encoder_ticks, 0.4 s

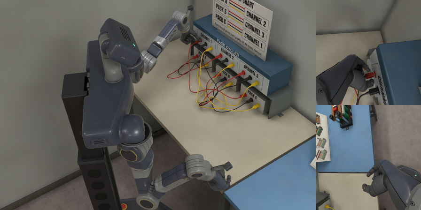R joints 28 10 -7 129 27 -110 100, 423 -210 1030, 52 73 -44, 18 -59 -78, 13, tips 15 27 124, 15 67 125, 6 43 74, -10 41 66, -22 39 60. L joints 70 63 -31 52 27 -81 95, 471 721 1030, 71 -10 -69, 43 -73 54, 14, tips 14 -27 124, 15 -67 126, 6 -44 72, -10 -41 64, -22 -40 58. Torso joints 644. Base. Camera 138 -1082 2266, 3 73 -69, 99 -10 -6
2370,2160,1972,3513,2352,799,3189,13,15,27,124,15,67,125,6,43,74,-10,41,66,-22,39,60,2847,2767,1699,2642,2355,1128,3133,14,14,-27,124,15,-67,126,6,-44,72,-10,-41,64,-22,-40,58,644,0,0,2048

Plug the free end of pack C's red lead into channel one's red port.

2370,2161,1972,3512,2352,799,3189,13,16,27,124,15,68,125,6,43,74,-10,41,66,-21,39,60,2859,2759,1707,2644,2378,1145,3080,14,15,-27,124,16,-67,126,6,-44,74,-10,-40,66,-21,-39,59,644,0,0,2048
